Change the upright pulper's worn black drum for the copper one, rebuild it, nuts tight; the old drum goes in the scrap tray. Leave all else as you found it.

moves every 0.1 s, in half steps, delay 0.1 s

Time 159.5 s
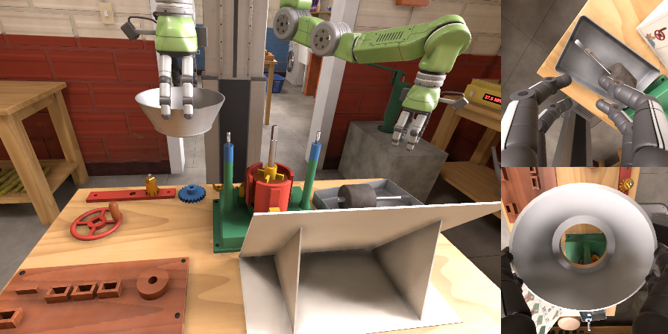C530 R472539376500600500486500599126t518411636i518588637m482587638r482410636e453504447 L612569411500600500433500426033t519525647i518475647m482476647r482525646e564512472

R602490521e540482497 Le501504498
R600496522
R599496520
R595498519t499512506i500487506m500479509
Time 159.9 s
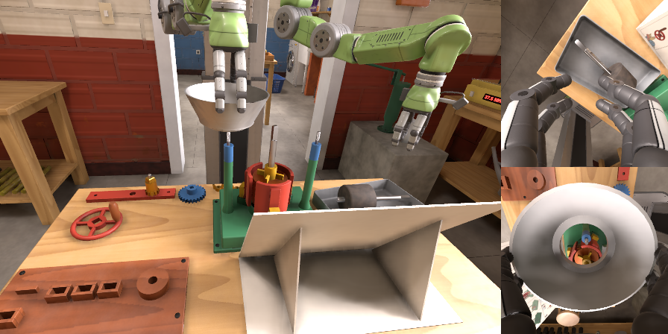C530 R495537381499600500486500599126t519412637i518588637m482587637r482410636e462499447 L612569411500600500433500426033t519525647i518475647m482476647r482525646e564513471

R587496519
R576494517
R559494513
R544496510
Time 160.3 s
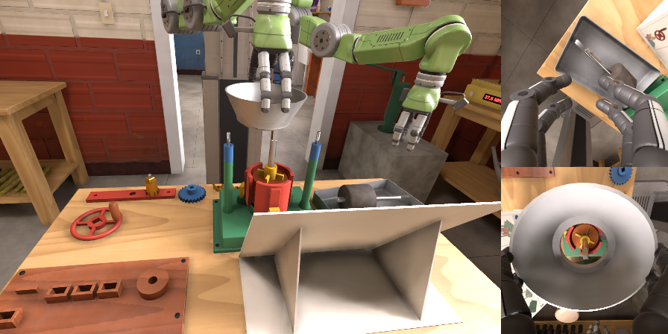C530 R513537384499600500486500599126t518411637i518588637m482588637r482410636e471499445 L612569411500600500433500426033t519525647i518475647m482476647r482525646e564513471

R527498508
Ri500488506r500517508
hold
hold
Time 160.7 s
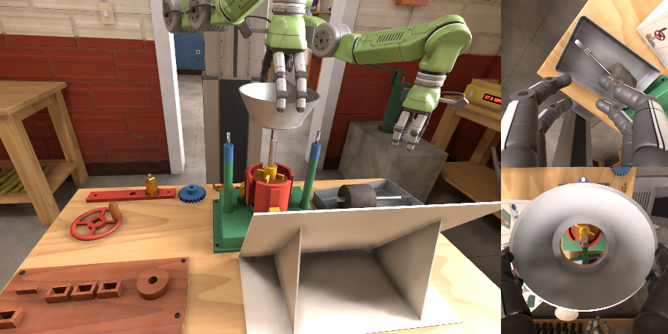C530 R518537385500600500486500599126t518411637i518588637m482588637r482410636e475498444 L612569411500600500433500426033t519525647i518475647m482476647r482525646e564513472

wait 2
R497496503
hold
Ri500489505
R497498503
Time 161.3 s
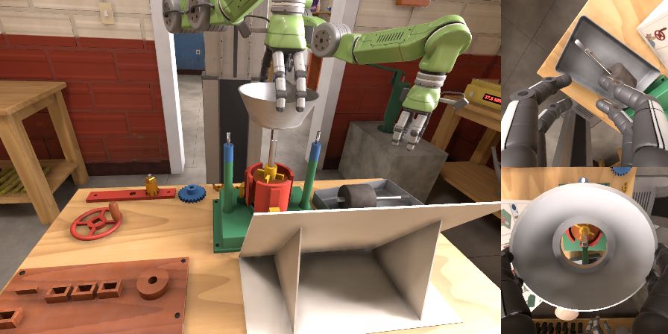C530 R518537385500600500486500599126t518412637i518588637m482588637r482411636e475498444 L612569411500600500433500426033t519525647i518475647m482476647r482525646e564513472

hold
R497500503
R499510504
R499526504e498514500
R499546504e495522505
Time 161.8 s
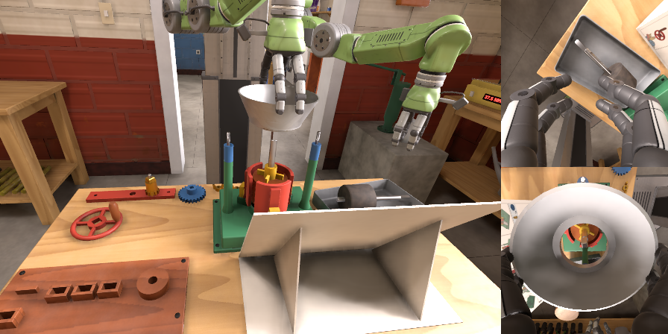C530 R518539385500600500486500599126t518412637i518588637m482588637r482411636e475499445 L612569411500600500433500426033t519525647i518475647m482476647r482525646e564513472

R499560502
R497572503m500478509
R497574503
R497574503
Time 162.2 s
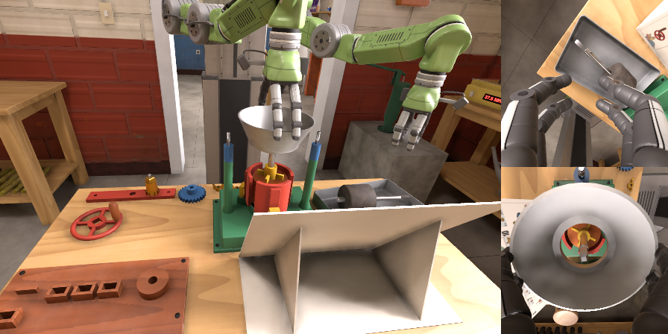C530 R518553385500600500486500599126t518412637i518588637m482588637r482411636e474507446 L612569411500600500433500426033t519525647i518475647m482476647r482525646e564513471

R499568502
R499558502
R499544502
R497532503
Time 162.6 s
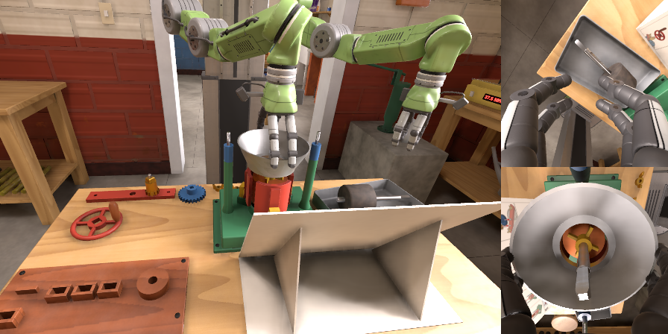C530 R518567385500600500486500599126t518412637i518588637m482588637r482411636e473515447 L612569411500600500433500426033t519525647i518475647m482476647r482525646e564513471

R497520503
R497510503i500490505m500477510
hold
hold
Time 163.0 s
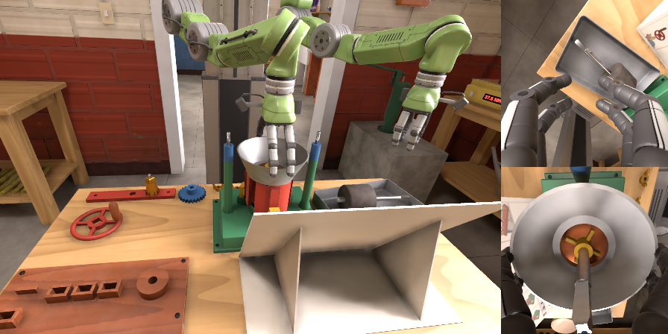C530 R518572385500600500486500599126t518412637i518588637m482588637r482411636e472517448 L612569411500600500433500426033t519525647i518475647m482476647r482525646e564513471

Rt500509505i500492504m500483508r500513507
Rt500503501i500497501m500494503r500504502
Rt500499500i500501500m500501500r500499500
Rt500499499i500501500m500501499r500499499
Rt500498498i500502499m500501499r500498499
Rt500498498i500502499m500502499r500498499
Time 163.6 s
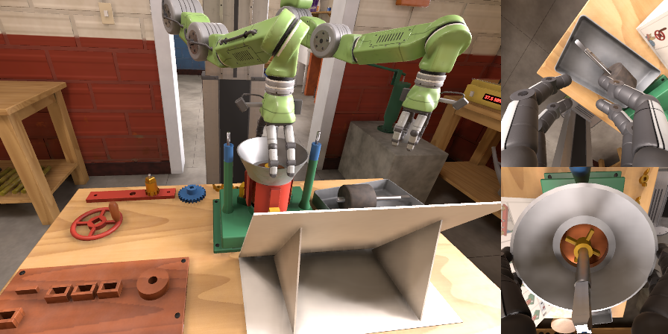C530 R518572385500600500486500599126t519410636i518591636m482590636r482409635e472517448 L612569411500600500433500426033t519525647i518475647m482476647r482525646e564513471

Rt500494495i500507496m500507496r500493496
Rt500491493i500510494m500511493r500490494
R498500500
Ri500505497r500496497
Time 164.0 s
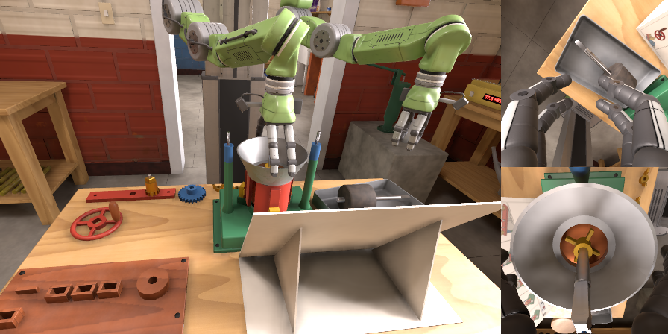C530 R518572385500600500486500599126t519402629i518599631m482599631r482400630e472517448 L612569411500600500433500426033t519525647i518475647m482476647r482525646e564513471

Rt500498498m500503498
Rt500499499i500501499
R497496503
R497482503
R499468502
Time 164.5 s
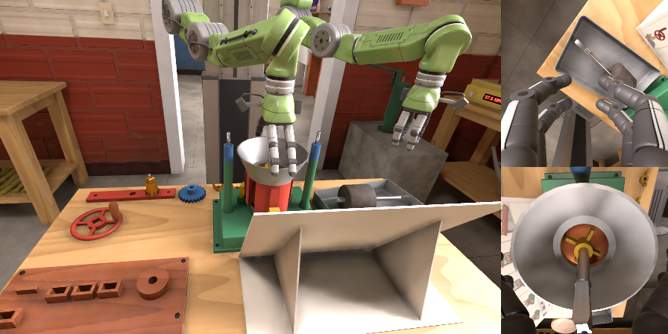C530 R518571385500600500486500599126t519400627i518601629m482602628r482398629e473517447 L612569411500600500433500426033t519525647i518475647m482476647r482525646e564513471

R498454500
R498450500
R498466500
hold
